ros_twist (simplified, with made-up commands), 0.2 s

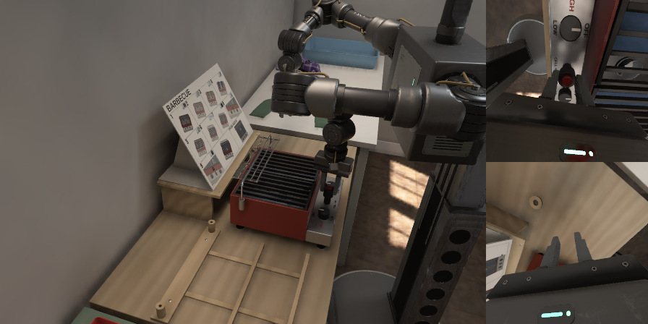R 449 -351 192, 0 0 -100, -87 -50 0, 29. L 299 52 125, 0 0 -100, 93 -36 0, 31. Base. Camera 476 1084 859, 8 -84 -53, -99 -11 2

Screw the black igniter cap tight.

right_twist: {linear: {x: 0.000, y: 0.000, z: 0.000}, angular: {x: 0.00, y: 0.00, z: 0.00}}
right_gripper: {position: 0.029}
left_twist: {linear: {x: 0.000, y: 0.000, z: 0.000}, angular: {x: 0.00, y: 0.00, z: -0.39}}
left_gripper: {position: 0.020}
cmd_vel: {linear: {x: 0.000, y: 0.000}, angular: {z: 0.00}}
